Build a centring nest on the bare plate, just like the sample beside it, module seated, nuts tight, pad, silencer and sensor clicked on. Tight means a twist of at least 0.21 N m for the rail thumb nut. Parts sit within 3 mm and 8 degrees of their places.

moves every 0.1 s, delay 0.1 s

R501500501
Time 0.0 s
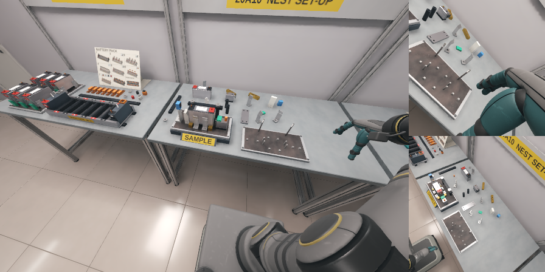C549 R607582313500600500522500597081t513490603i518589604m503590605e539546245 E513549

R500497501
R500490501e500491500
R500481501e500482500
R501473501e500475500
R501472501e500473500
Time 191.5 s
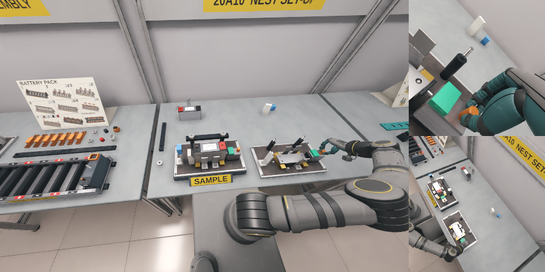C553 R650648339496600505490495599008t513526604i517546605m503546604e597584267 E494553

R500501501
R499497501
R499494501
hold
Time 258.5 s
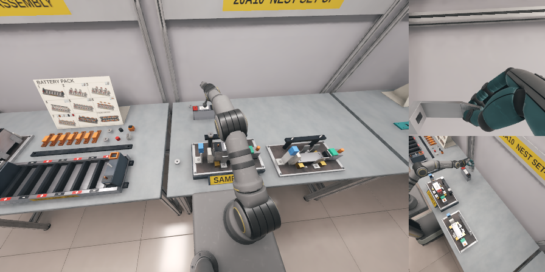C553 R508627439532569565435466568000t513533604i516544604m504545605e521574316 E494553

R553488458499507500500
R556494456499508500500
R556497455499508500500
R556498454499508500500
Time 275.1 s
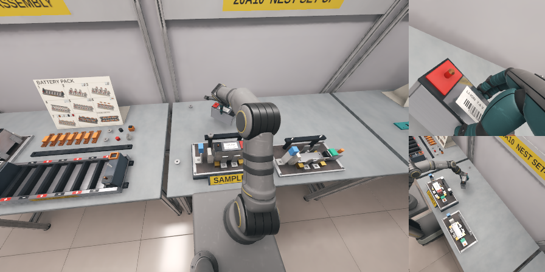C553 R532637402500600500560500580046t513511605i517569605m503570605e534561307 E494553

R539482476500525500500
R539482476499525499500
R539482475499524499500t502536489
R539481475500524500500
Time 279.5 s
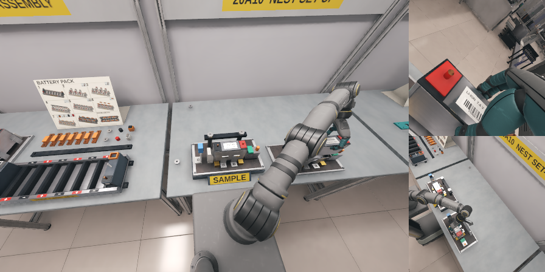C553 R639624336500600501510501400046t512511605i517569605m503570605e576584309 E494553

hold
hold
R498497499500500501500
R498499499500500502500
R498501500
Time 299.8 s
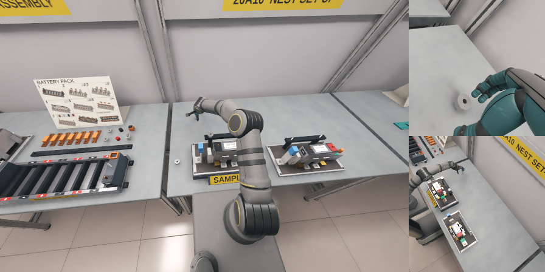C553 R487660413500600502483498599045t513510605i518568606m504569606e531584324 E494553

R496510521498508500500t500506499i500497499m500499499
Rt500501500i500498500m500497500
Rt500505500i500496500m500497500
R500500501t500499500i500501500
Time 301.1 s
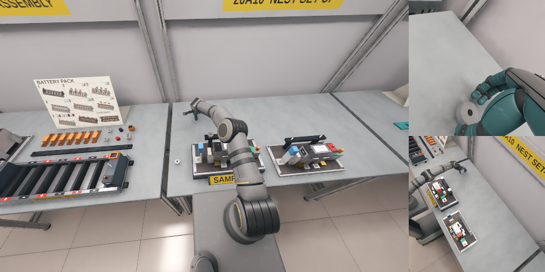C553 R485668419501600500490500599042t513513604i518567605m504567605e525595327 E494553

hold
hold
hold
Rt500505500i500495500m500495500
hold
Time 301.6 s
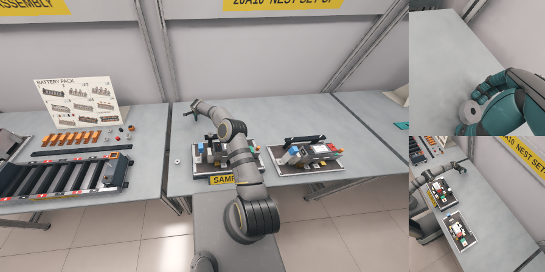C553 R486668419501600501490499599040t513513604i518566605m504566605e525595327 E494553

Ri500495500
Rt500504500i500495500m500495500
Rt500503500i500495500
Rt500503500i500495500m500495500
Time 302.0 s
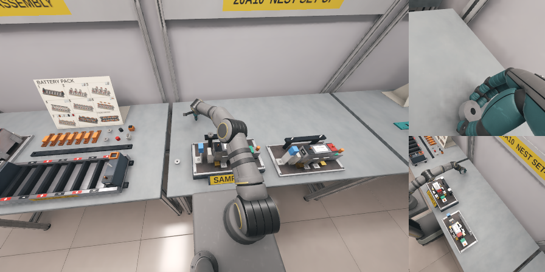C553 R486668419501600501490499599029t513518604i518559605m504559605e525595327 E494553

Rt500504500i500495500m500495500
Rt500501500i500494500
Rt500499500i500500499
Rt500506499i500496499
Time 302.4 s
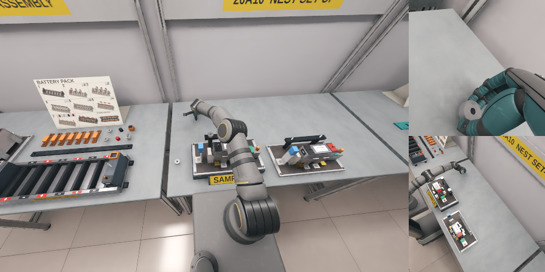C553 R486668419501600501490499599025t513518605i518556606m504556605e525595327 E494553

Rt501515497i499492498m500498499
Rt502520495i499489497m500496498
R500496500t502518495
R501489500t502518495i500487496m500494498
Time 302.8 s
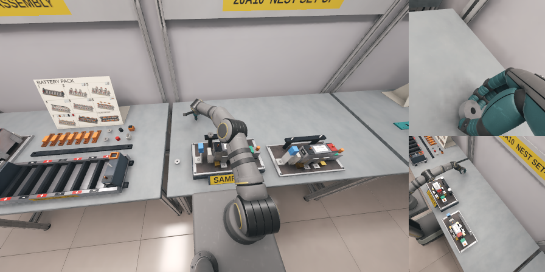C553 R486668419501600501490499599022t513521604i517556606m504555605e525595327 E494553

R501478500
R501468500
R501461499499500501500
R501457499
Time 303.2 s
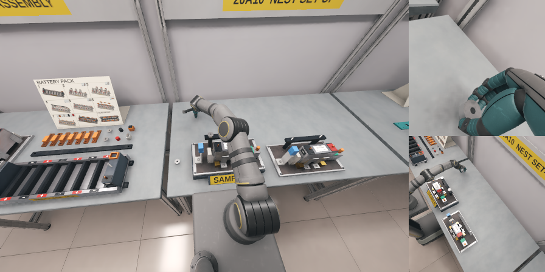C553 R486660419500600501490500600022t513521604i518556606m503555605e526591326 E494553

R501460499
R501466499
R501476500
R501486500
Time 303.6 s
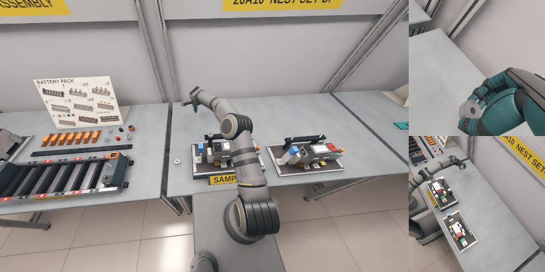C553 R486648419500600500490500600022t513521604i518556606m503555605e527586325 E494553

R501494500
hold
hold
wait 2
B500495500
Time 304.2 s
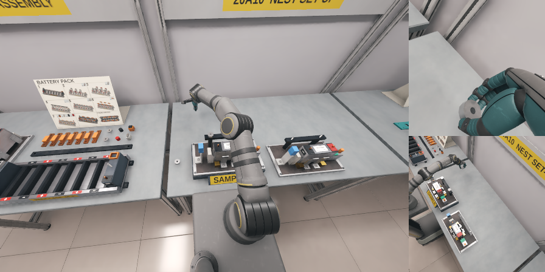C553 R486647419500600500490500600022t513521604i518556606m503555605e527586324 E494553

B499487500
B498478500
B497469500
B496460500
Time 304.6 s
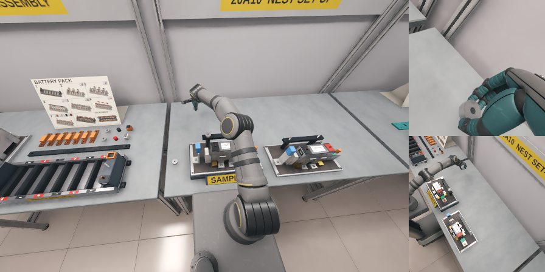C553 R486647419500600500490500600022t513521604i518556606m503555605e530586324 E494553

B495452500
B495446500
B494441500
B494436499
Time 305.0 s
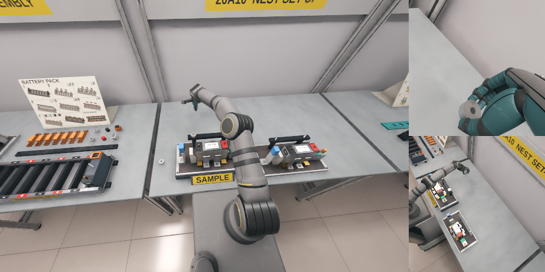C553 R486647419500600500490500600022t513521604i518556606m503555605e531586324 E494553

B494432499
B493431500
B493430500
B493431500
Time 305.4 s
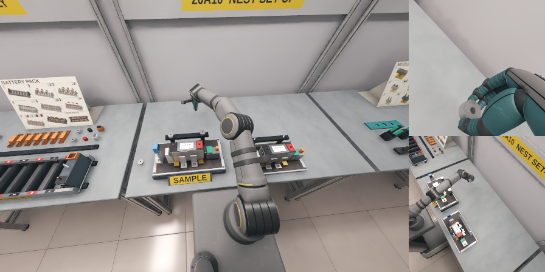C553 R486647418500600500490500600022t513521604i518556606m503555605e531586324 E494553

B494433500
B494436500
B494440500
B495446500
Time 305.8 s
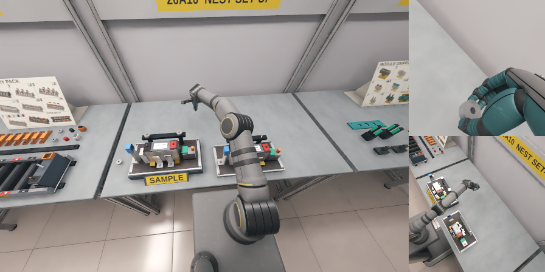C553 R486647418500600500490500600022t513521604i518556606m503555605e530586324 E494553

B496453500
B496461500
B497469499
B498478499
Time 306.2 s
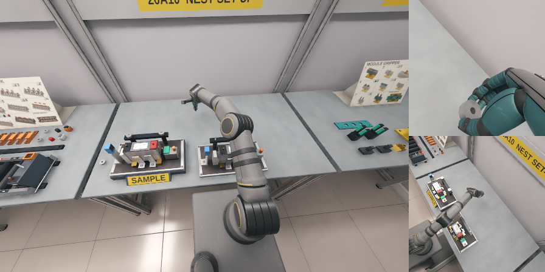C553 R485647419500600500490500600022t513521604i518556606m503555605e528586324 E494553

B499487500
hold
hold
hold
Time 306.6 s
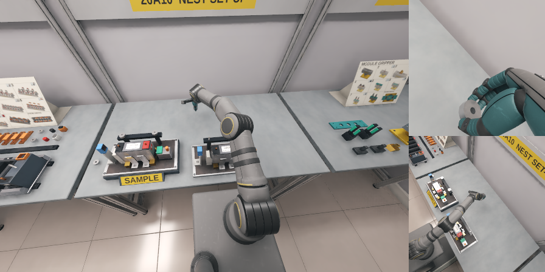C553 R486647419500600500490500600022t513521604i518556606m503555605e527586324 E494553

hold
hold
R501501500
R500506500e500507500
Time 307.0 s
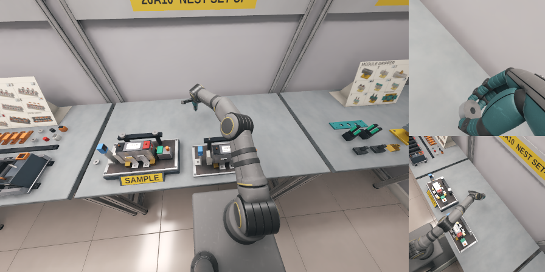C553 R486647419500600500490500600022t513521604i518556606m503555605e527586324 E494553

R501515500e500516500
R500524500e500524500
R501530500e500527500
R501530500e500527500
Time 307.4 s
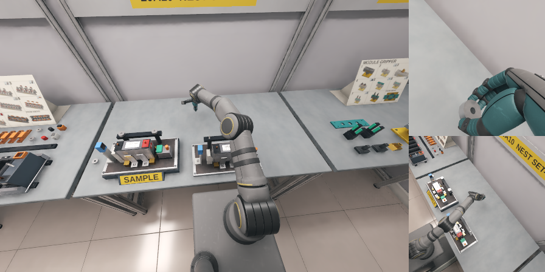C553 R486648419500600500490500600022t513521604i518556606m503555605e527587325 E494553

R501526499e500526500
R501518499e500523499
Re500514499
hold
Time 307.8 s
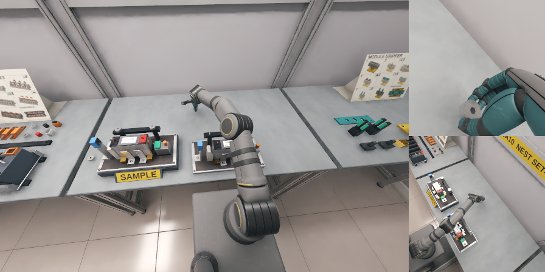C553 R486647418500600500490500600022t513521604i518556606m503555605e527586324 E494553

hold
hold
R506494495500498500500
R513487488500495500500
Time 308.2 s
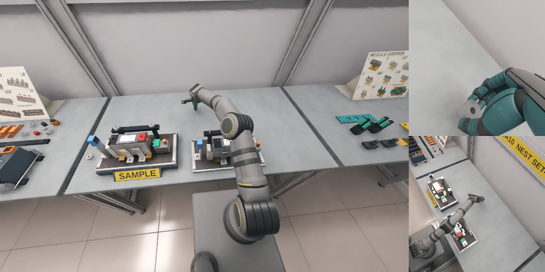C553 R486646418500600500490500599022t513521604i518556606m503555605e528585324 E494553

R524479478500491500500
R533475468500488500500
R541474461500486500500
R545473456500484500500
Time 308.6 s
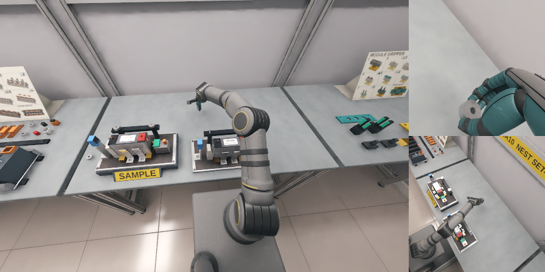C553 R495639410500600500478499598022t513521604i518556606m503555605e539572317 E494553

R547475453499482500500
R548476452499482500500e554473457
R549477451499481500500
R550478451499481500500
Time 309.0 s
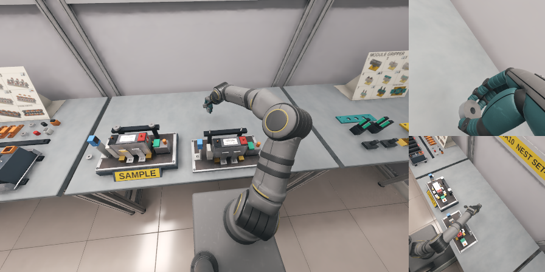C553 R511631394500600501459499591022t513521604i519556606m503555605e556561304 E494553

R550479451499481500500t503518495i498486496
R550480452499481500500
R550481452500481500500
R549483452500481500500e547514452
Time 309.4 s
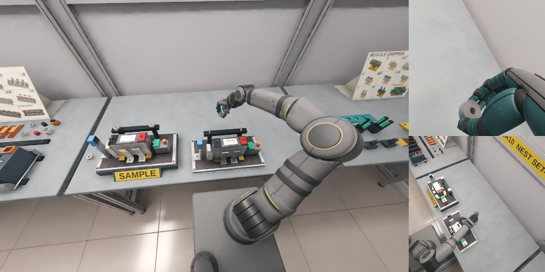C553 R527625378500600500441500581022t514521604i517555606m503554605e572560288 E494553

R548486453500482500500
R545489456499483500500
R538494463499485500500t500518495i500487496
R530499472499488500500
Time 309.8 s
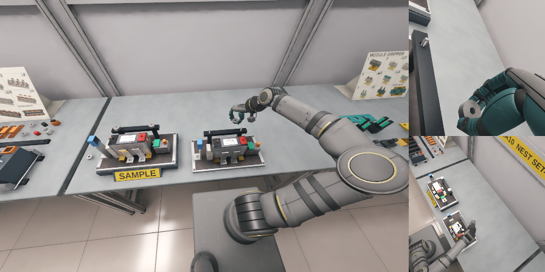C553 R541622364500600501427500568022t514521604i517555606m503554605e584566273 E494553

R519502482
hold
hold
hold
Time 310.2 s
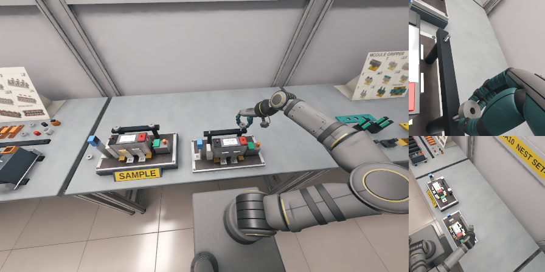C553 R546622359500600500423500563022t513521604i517555606m503554605e587568269 E494553

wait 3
R500500501
Rt500518495m501496499
hold
R500500501
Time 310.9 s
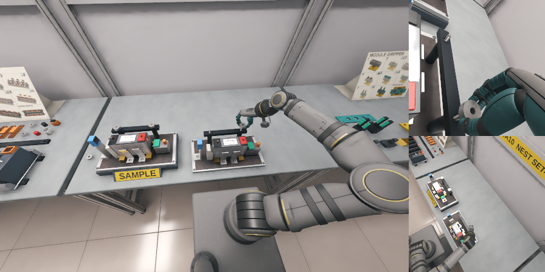C553 R546622359500600500423500563022t513521604i517555606m504555605e587569270 E494553

hold
hold
R500502501500500501500
R500504501501500502500
R500506501
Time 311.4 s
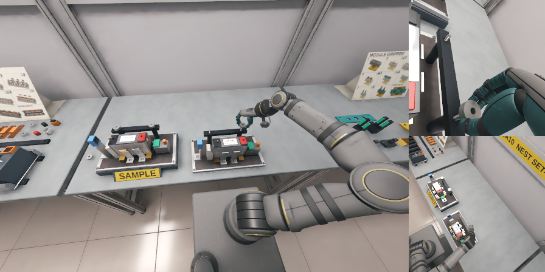C553 R546623360500600500423500563022t512521604i517555606m504555605e588569270 E494553

R501508501
R500508501
R500508501
R500508500
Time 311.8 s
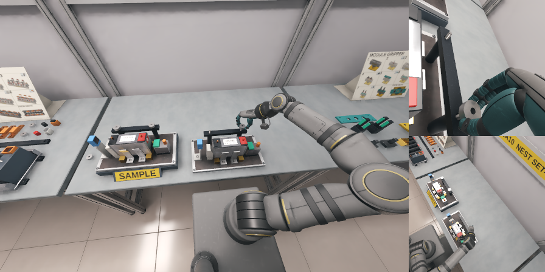C553 R546625360498600501423498563022t512521604i517555606m504555605e588570270 E494553

R500508500
R500506500
hold
hold
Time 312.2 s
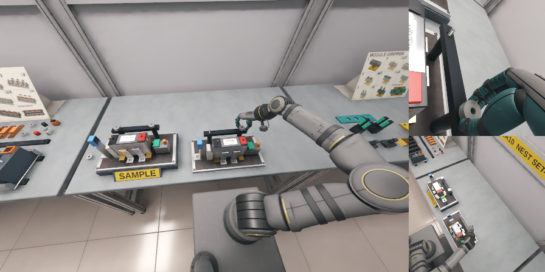C553 R546627360498600501423498563022t512521604i517555606m504555605e589570270 E494553

R500502501500507500500
R500502501500518500500
R500501501499536500500
R500501502499552500500
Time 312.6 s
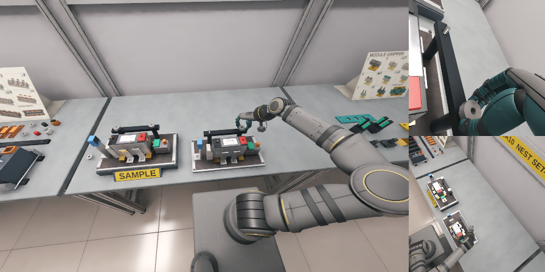C553 R546627360499600501434498576022t512521604i517555606m504555605e584565267 E494553

R500500502499561501500
R501501502500563501500e398447492
R500502502499560501500e408465501
R500504501499557501500
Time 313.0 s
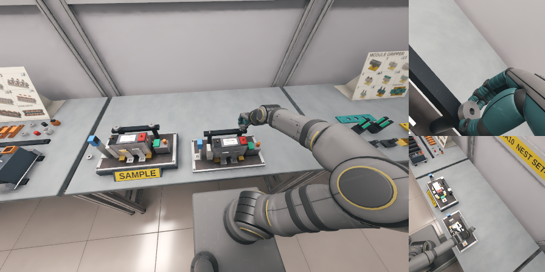C553 R547627360499600501498499600022t512520605i517555606m504555605e555547263 E494553

R500504501499556501500e454491513
R501503501499559501500e469496521
R502503501499565500500t504518495
R502502501499569500500
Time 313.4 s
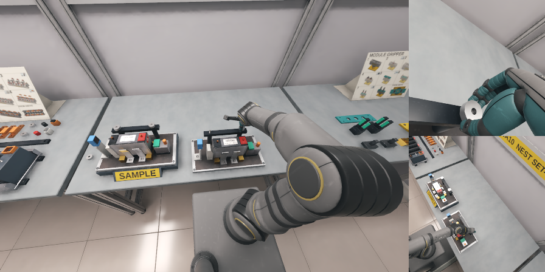C553 R547628360498600500560501580022t510521604i517555606m504555605e541545268 E494553

R502501501500571499500e438509541
R502501500499572499500
R501500500499572499500
R500501500499571500500
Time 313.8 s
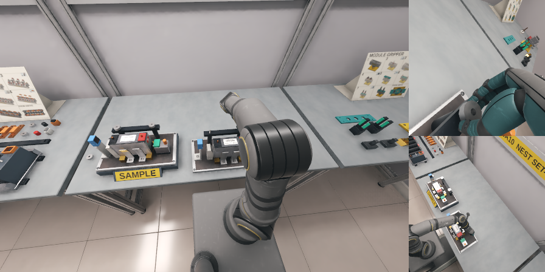C553 R548628360499600501599501511022t511519604i517554605m504554605e521549282 E494553

R500501500499571501500t505520495i500490497
R500501500499571501500e468545555
R500501500499571501500
R500501500499570501500
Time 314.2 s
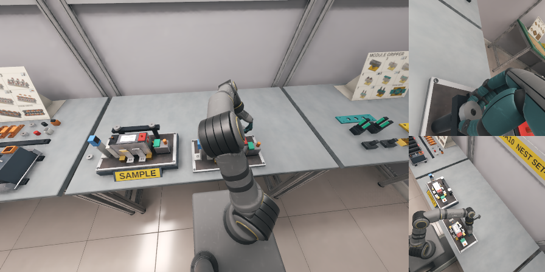C553 R548628360499600502577502436022t511519605i518554605m504554605e509563300 E494553

R500501500499570502500e516533545
R500501500498570502500
R500501500498567502500
R500500501498548502500
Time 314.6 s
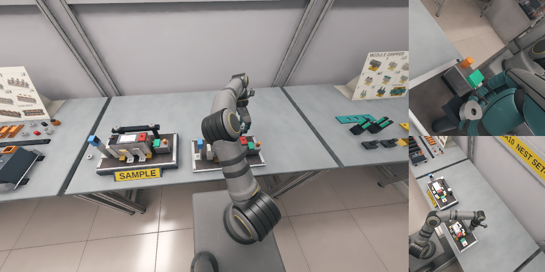C553 R547628359500600501508501400022t511520604i518554605m504554605e514572313 E494553

R500500501499527502500
Rt507519494
hold
hold
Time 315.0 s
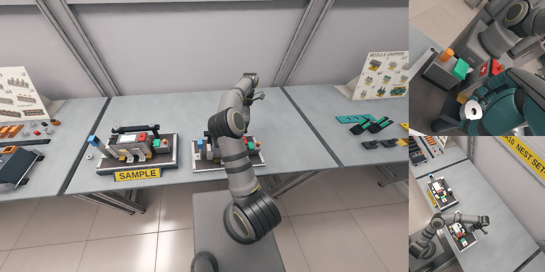C553 R547628359499600500484500401022t512520604i518555605m504555605e517574315 E494553

hold
Rt503510498i499494498m500498499
Rt499500500i500499500m500499500
Rt500499500i500501500m500501500
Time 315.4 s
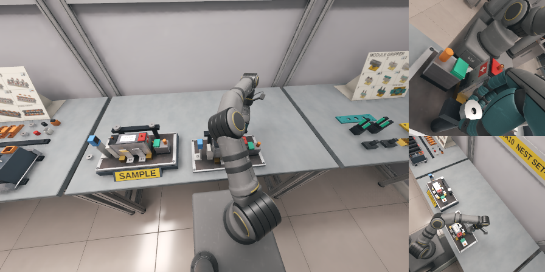C553 R547628359499600500484500401023t512520604i518555605m504555605e517574315 E494553

Rt500498500i500501500m500502500
Rt501498500i500502500m500502500
Rt501498500i500503500m500503500
Rt501494500i500509500m500509500
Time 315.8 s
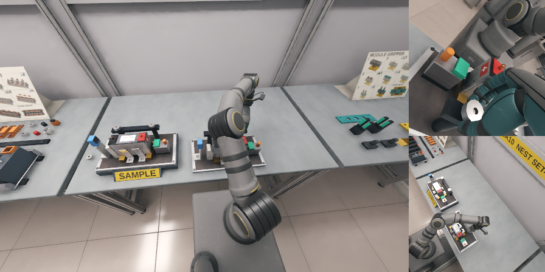C553 R547628359499600500484500401028t512517604i518558606m504558605e517574315 E494553

Rt500496500i500507500m500508500
R500499500t500498500m500505500
hold
R500500500500496500500e500497498
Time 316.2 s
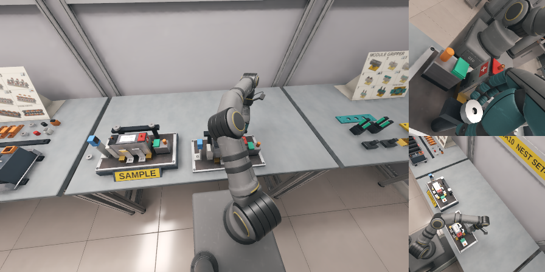C553 R547628359498600501484500401038t513514604i518565606m504565605e516574315 E494553

R500500500500488500500e498495496
R501500500501474499500
R501500501501456499500
R500499501501442499500e478484475
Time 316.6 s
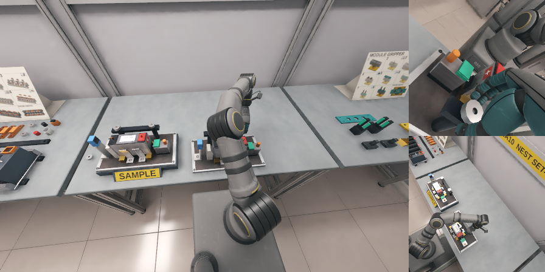C553 R547628359499600501509501400038t513514604i518565606m504565605e514572313 E494553

R500499501501435499500
R500499501501432499500
R500499501500431499500e489467452
R500499501500430498500
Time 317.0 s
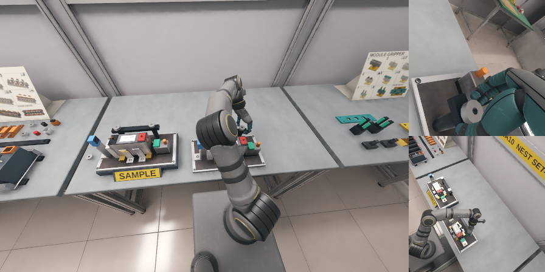C553 R547628360498600501574502433038t513514604i518565606m504565605e508564301 E494553

R500499501501430498500e513461445
R500499501501430499500
R499500501501430499500e546462447
R499500501501431499500
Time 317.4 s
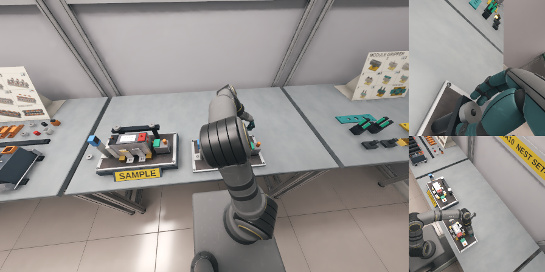C553 R548627360499600501600501506038t513514604i518565606m504565605e514551283 E494553

R499502500500432499500
R498504500500433500500e613490466
R497505501500432500500e615506470
R498502502502432500500e606521471
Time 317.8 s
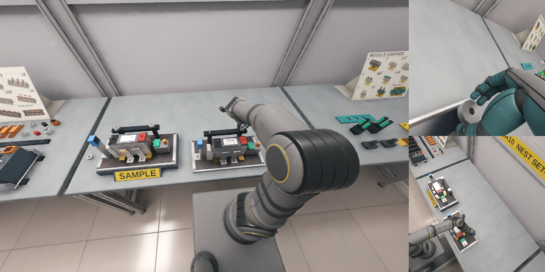C553 R547628360499600499567501574038t513514604i518565606m504565605e547546271 E494553

R498498501503431500500
R500498500502432500500
R500499500502431500500
R501500500502431500500
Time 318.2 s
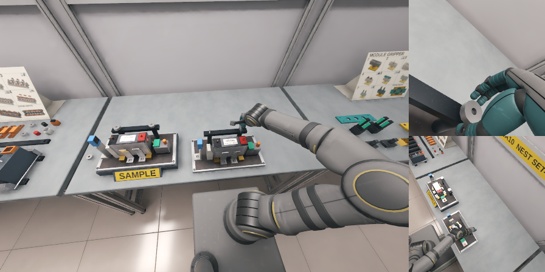C553 R546628360499600500495500600038t513514604i518565606m504565605e579560264 E494553

R501502500501431500500
R500502500501431499500
R499502500501430500500e527573544
R499502500501430500500
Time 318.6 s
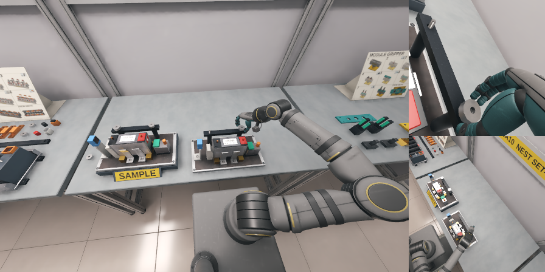C553 R546628360499600501427499568038t513514604i518565606m504565605e598588272 E494553

R500501499501430500500
R500501499501430500500e487527561
R500500499501430500500
R500500500501430499500
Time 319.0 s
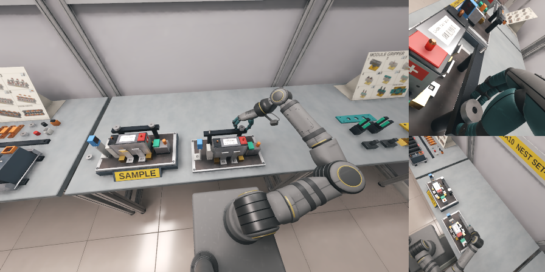C553 R546628359498600501400498495038t513514604i518565606m504565605e596599291 E494553

R501499500501430499500e466487552
R501499500501431498500e461470545
R501498500501431498500e456458537
R500496501501441498500e458456526
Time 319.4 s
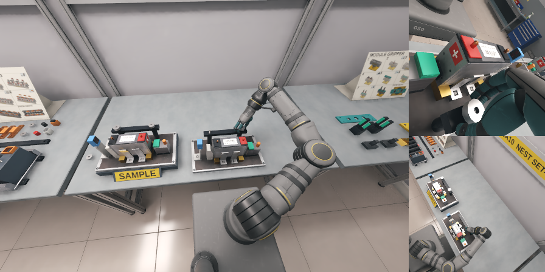C553 R547629359498600501434500425038t513514604i518565606m504565605e584593306 E494553

R501495501500462499500e470468514
R501496501500482499500
R501498500
hold
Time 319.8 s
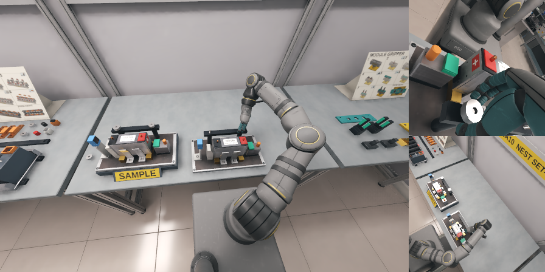C553 R547628359498600500462500408038t513514604i518565606m504565605e577585310 E494553

hold
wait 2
Rt500505500i500494500m500495500
hold
Ri500494500m500495500
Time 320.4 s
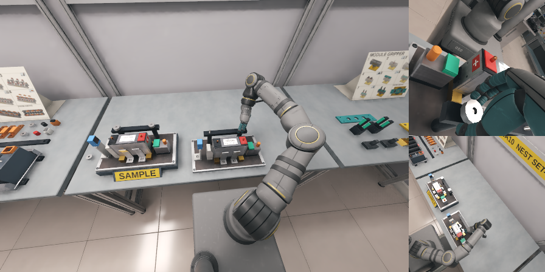C553 R547628359499600501462500408034t513516604i518562606m504563605e577585310 E494553

Rt500504500i500494500m500495500
Ri500494500m500495500
Rt500501500i500494500m500495500
Rt500498500i500499499m500495500
